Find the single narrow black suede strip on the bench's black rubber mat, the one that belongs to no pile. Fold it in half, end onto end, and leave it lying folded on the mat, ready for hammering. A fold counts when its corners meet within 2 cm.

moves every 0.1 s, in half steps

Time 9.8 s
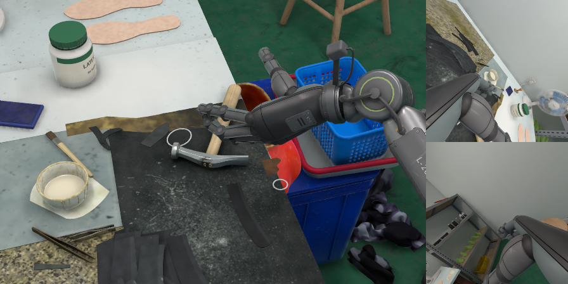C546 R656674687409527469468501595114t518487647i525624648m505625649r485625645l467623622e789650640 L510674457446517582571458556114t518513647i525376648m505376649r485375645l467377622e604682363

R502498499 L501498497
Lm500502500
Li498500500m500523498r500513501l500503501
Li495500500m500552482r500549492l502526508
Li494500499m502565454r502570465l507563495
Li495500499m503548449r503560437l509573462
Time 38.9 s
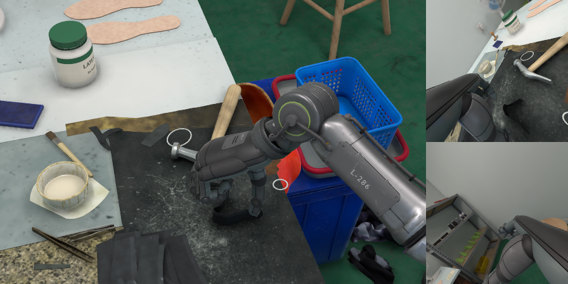C546 R656674687409527469468501595114t518487647i525624648m505625649r485625645l467623622e789650640 L505711426496599486596499471054t518493648i518396649m507448589r489452578l474453571e594681372

L504542498
L502546499t500496500i500505500
L502538499t500496500i500505500
L502530499t500496500i500505500
L502520499t500496500i500505500
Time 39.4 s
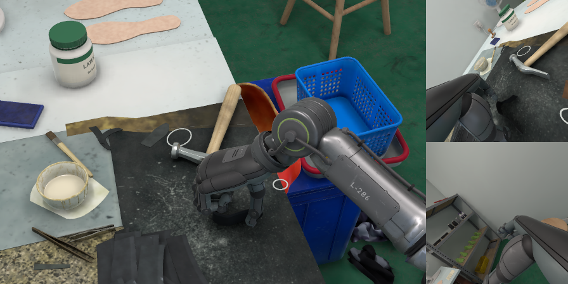C546 R656674687409527469468501595114t518487647i525624648m505625649r485625645l467623622e789650640 L505719426496599486596499471044t518487648i518404649m507448589r489452578l474453571e597686374

L502510499t500496500i500505500
Lt500496500i500505500
Lt500496500i500505500
Lt500496500i500505500
Lt500496500i500505500
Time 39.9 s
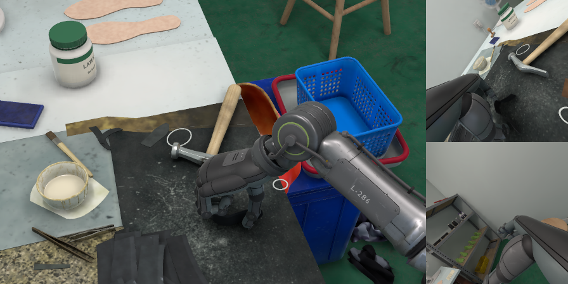C546 R656674687409527469468501595114t518487647i525624648m505625649r485625645l467623622e789650640 L505720426496599486596499471035t518482648i518411649m507448589r489452578l474453571e597687374

Lt500496500i500505500
Lt500495500i500505500
Lt500495500i499505500
Lt500495500i499505500
Lt500495500i500506500
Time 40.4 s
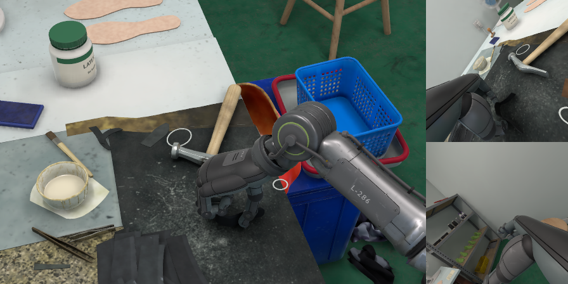C546 R656674687409527469468501595114t518487647i525624648m505625649r485625645l467623622e789650640 L505720426496599486596499471024t518475648i518418650m507448589r489452578l474453571e597687374

Lt500495500i500506500
Lt500495500i500506500
Lt500495500i500506500
Lt500495500i501507500
Lt500494500i501507500
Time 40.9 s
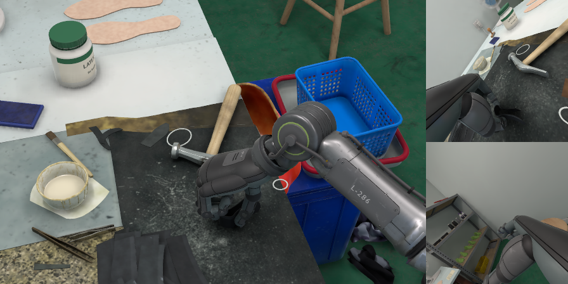C546 R656674687409527469468501595114t518487647i525624648m505625649r485625645l467623622e789650640 L505720426496599486596499471013t518468648i518427650m507448589r489452578l474453571e597687374

Lt500494500i501507500
Lt500494500i501507500
Lt500494500i501507500
Lt500494499i501508499
Lt500493499i501508498
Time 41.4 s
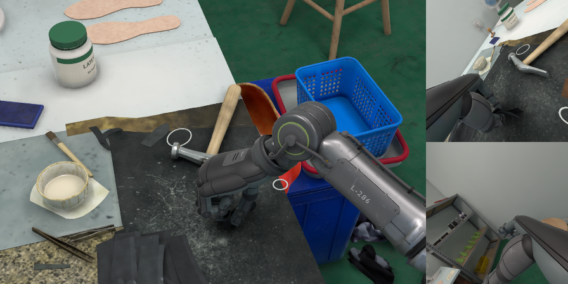C546 R656674687409527469468501595114t518487647i525624648m505625649r485625645l467623622e789650640 L505720426496599486596499471001t518460649i520436650m507448589r489452578l474453571e597687374

Lt500494500i501507498
Lt500495500
Lt500494500
Lt500492499
Lt500495499i500502500
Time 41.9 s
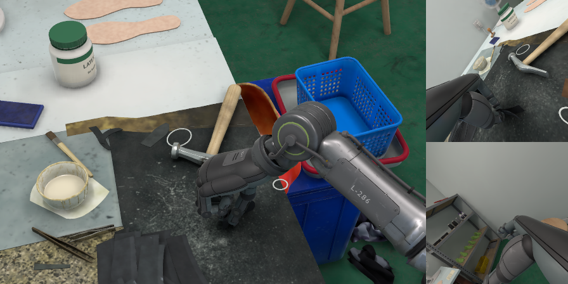C546 R656674687409527469468501595114t518487647i525624648m505625649r485625645l467623622e789650640 L505720426496599486596499471000t518456649i520438650m507448589r489452578l474453571e597687374

Lt500492497i500507498m500500499r499500499
Lt501487496i502513496m500500496r499500496l501500497
Lt501484495i502515495
Lm500500496r500500496l501499497
Lm500500496r500500497l501499497
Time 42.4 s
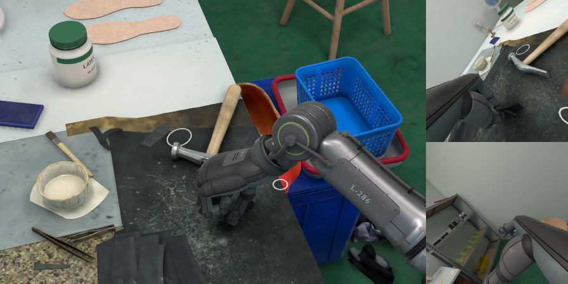C546 R656674687409527469468501595114t518487647i525624648m505625649r485625645l467623622e789650640 L505720426496599486596499471000t518456649i520439649m507448585r488452575l475453568e597687374

Lt502483495i503514495r500500497l501499497
L502498499496504497500m500500496r500499497l500499497
L502494499489512494500m501500496r500499497l500500497
L501492502480520490500t501482494i502515494r500499497l500499497
L502490504472526487500i501515494m500500497r500499497
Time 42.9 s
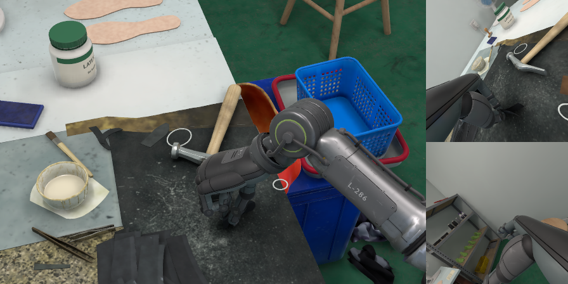C546 R656674687409527469468501595114t518487647i525624648m505625649r485625645l467623622e789650640 L505720426498598481594496466000t519457649i522439649m508448579r488451570l474452563e596687375

L502490504468528484500t500481494m500500497r500499497l500499498
L504490503466530485500m500499497l500499498
L504492503466530483500r500499498
L505494502466530485500m500499498r499498499
L505498502466530483500m500499499
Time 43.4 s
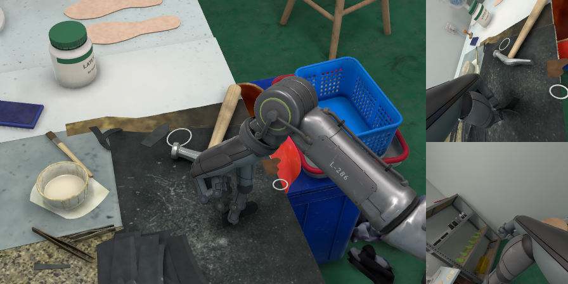C546 R656674687409527469468501595114t518487647i525624648m505625649r485625645l467623622e789650640 L506718426502592460585477452000t518455649i520438650m508447575r488450567l474450560e589688385

L504500500466530485500
L505504502466532483500
L504506500466530485500
L505508502466530483500
L507510501466530485500
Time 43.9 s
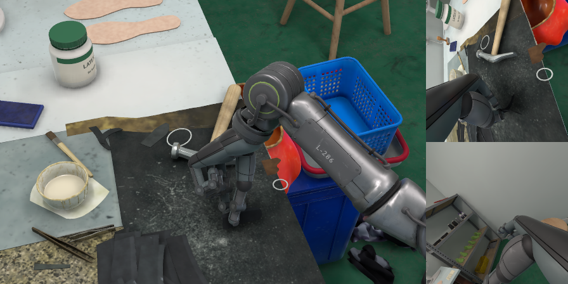C546 R656674687409527469468501595114t518487647i525624648m505625649r485625645l467623622e789650640 L507719425501580441570457443000t518455649i520438650m508446574r488449567l474450560e586691395

L507512501466530483500
L507514501466530485500
L506514499469528486500
hold
L504504498489510494500
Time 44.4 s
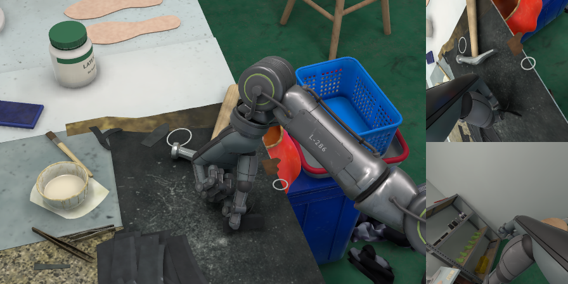C546 R656674687409527469468501595114t518487647i525624648m505625649r485625645l467623622e789649640 L507721425496567425554439442000t518455649i520438650m508446574r488449567l474450560e585696404

hold
hold
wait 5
L500500496
hold
hold
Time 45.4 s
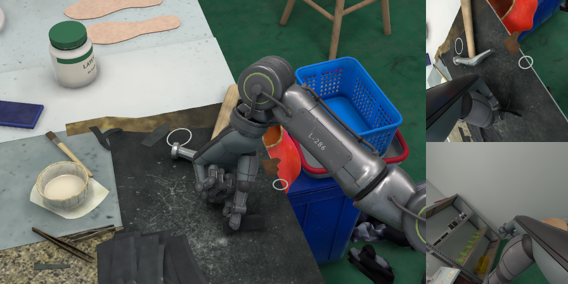C546 R656674687409527469468501595114t518487647i525624648m505625649r485625645l467623622e789650640 L507721425495565424552437443000t518455649i520438650m508446574r488449567l474450560e585696405

hold
hold
L496494502
L492488506
L488484512
L488486512
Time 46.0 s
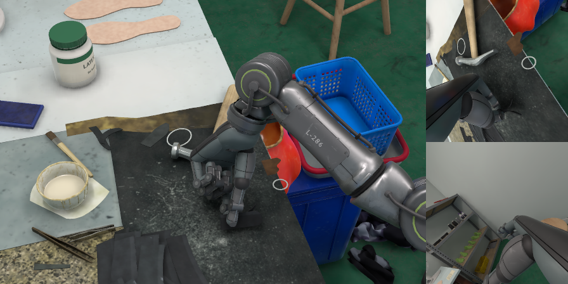C546 R656674687409527469468501595114t518487647i525624648m505625649r485625645l467623622e789650640 L506719426495565424552437443000t518455649i520438650m508446574r488449567l474450560e584695406

L491494513
L494502511
L498510510
L499514507
hold
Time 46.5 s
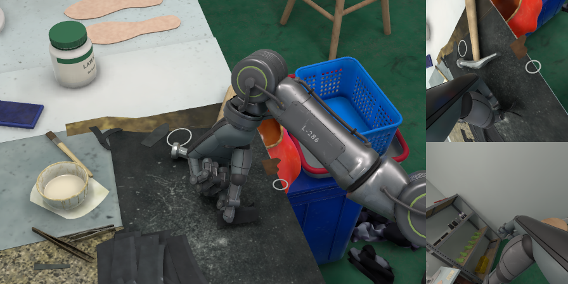C546 R656674687409527469468501595114t518487647i525624648m505625649r485625645l467623622e789649640 L505720428495565424552437443000t518455649i520438650m508446574r488449567l474450560e583696410

L501506502
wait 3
L501498497t501484495
Lt500490497i501509497m500501503r500501502l501501502
L501496497t500502498i499495499m500502508r500501503l501502506
L501494497t500511499i498482501m500501509r500503510l500501507
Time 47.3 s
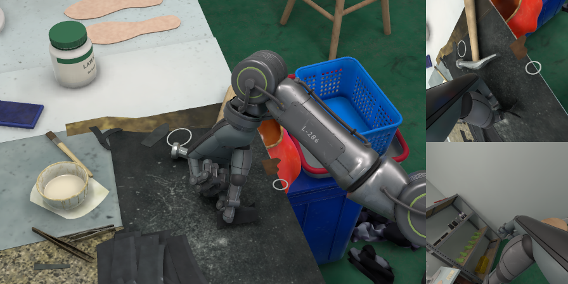C546 R656674687409527469468501595114t518487647i525624648m505625649r485625645l467623622e789649640 L505721428495565424552437443000t518455649i519437650m508448578r488450569l474451562e583696410

L500492500t500512499i498484499m500500507l501502508
L499490503t500511500i499486499m499499505
L497490508t500504500i499489499l501501503
L497490512i499492500m500500503r500500502
L495488518i499494501l500500501
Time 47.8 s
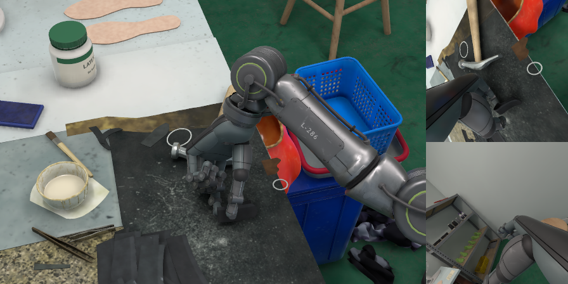C546 R656674687409527469468501595114t518487647i525624648m505625649r485625645l467623622e789650640 L505719429495565424553437443015t518467648i518421648m507447587r488452577l475453570e582695411

L493488523
L490482527i499498501m500501501
L490478527i500503500
L492472521i500505500
L494470516
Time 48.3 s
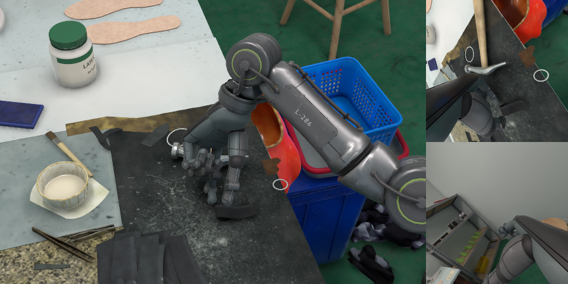C546 R656674687409527469468501595114t518487647i525624648m505625649r485625645l467623622e789649640 L503716434495565424552437443015t518467648i518419649m508448588r488452579l474453571e579694416

L497476508
hold
L500492500
hold
hold
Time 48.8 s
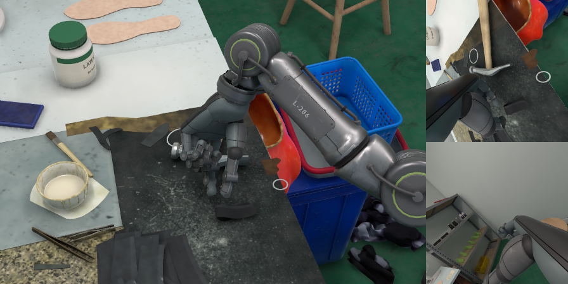C546 R656674687409527469468501595114t518487647i525624648m505625649r485625645l467623622e789649640 L502713436495565424552437443014t518467648i518421649m508448588r488452579l474453571e578693417

hold
L512492479511506506500
L523486460525514511500
L536494444534518515500
L541506441535518514500
L533522458527514510500
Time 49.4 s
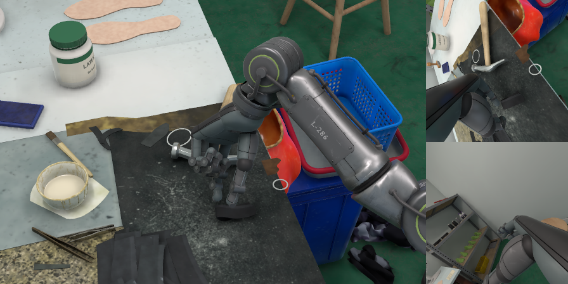C546 R656674687409527469468501595114t518487647i525624648m505625649r485625645l467623622e789649640 L506713430485574434552449431014t518467648i518422649m508448588r488452579l474453571e584691399

R503498501 L522530476
L509532491
L503528496
R502498499 L503522496
L503514496
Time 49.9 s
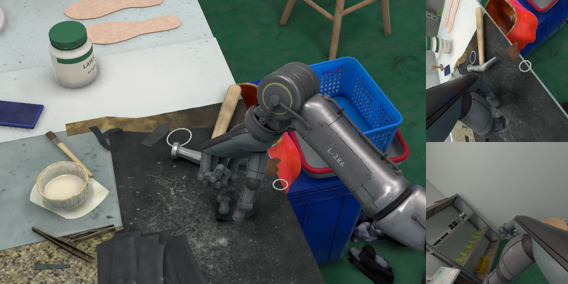C546 R656674687409527469468501595114t518487647i525624648m505625649r485625645l467623622e789650641 L508718427481578440550455426014t518467648i518422649m508448588r488452579l474453571e589692391

hold
Li500501500
L502496499
L502488499
L502468499
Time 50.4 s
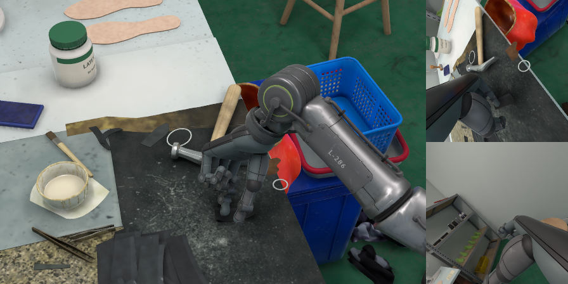C546 R656674687409527469468501595114t518487647i525624648m505625649r485625645l467623622e789650640 L508718427481578440550455426014t518467648i518422649m508448588r488452579l474453571e589692390

L501450497
L501454497
hold
R502498499
hold
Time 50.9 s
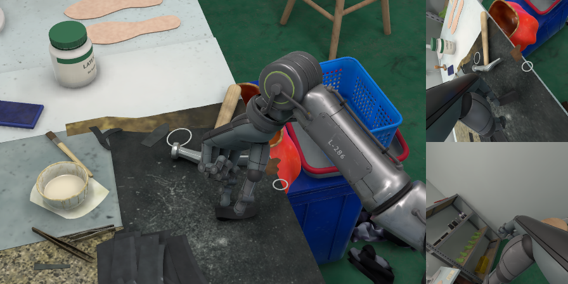C546 R656674687409527469468501595114t518487647i525624648m505625649r485625645l467623622e789650640 L508712427481578440550455426014t518467648i518422649m508448588r488452579l474453571e587689389

L499496498
hold
L501494497t500502500i500497500
L504480498505502502500t500506500i500494500
L505462497512506503500t500509500i500491500
L515434500522510505500t500511500i500489500
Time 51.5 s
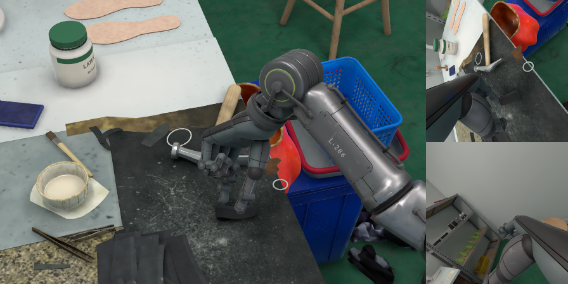C546 R656674687409527469468501595114t518487647i525624648m505625649r485625645l467623622e789650640 L508710427480579442549457425022t518472648i518417649m508448588r488452579l474453571e587687388

L527412501529514506500t500511500i500489500
L542404505534516506500t500512500i500489500
L554408508536516505500t500511500i500490500
L556428511530512504500
L549448510525510502500
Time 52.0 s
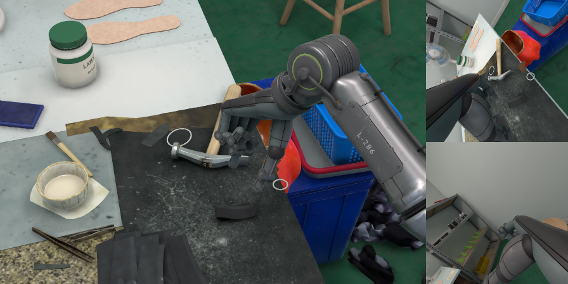C546 R656674687409527469468501595114t518487647i525624648m505625649r485625645l467623622e789650640 L515694429471587460543475413046t518488648i518401649m508448588r488452579l474453571e590669369

L533470509
hold
hold
hold
hold
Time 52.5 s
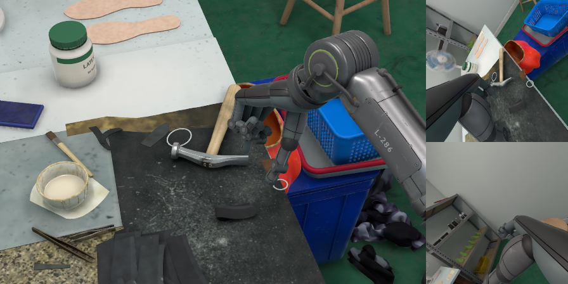C546 R656674687409527469468501595114t518487647i525624648m505625649r485625645l467623622e789650640 L519691431470590467541481411047t518489648i518400649m508448588r488452579l474453571e593663363

hold
hold
hold
hold
hold
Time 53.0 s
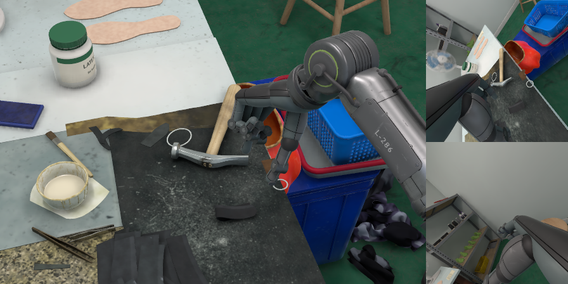C546 R656674687409527469468501595114t518487647i525624648m505625649r485625645l467623622e789650640 L519691431470590467541481411047t518489648i518400649m508448588r488452579l474453571e593663363

hold
hold
hold
hold
hold
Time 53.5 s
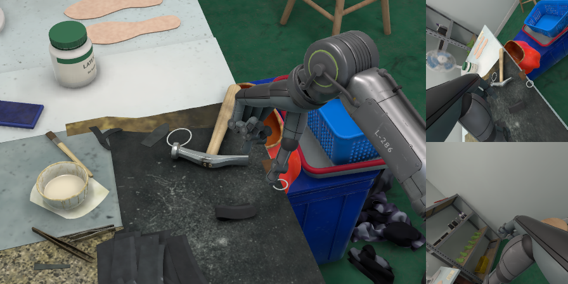C546 R656674687409527469468501595114t518487647i525624648m505625649r485625645l467623622e789650640 L519691431470590467541481411047t518489648i518400649m508448588r488452579l474453571e593663363

done
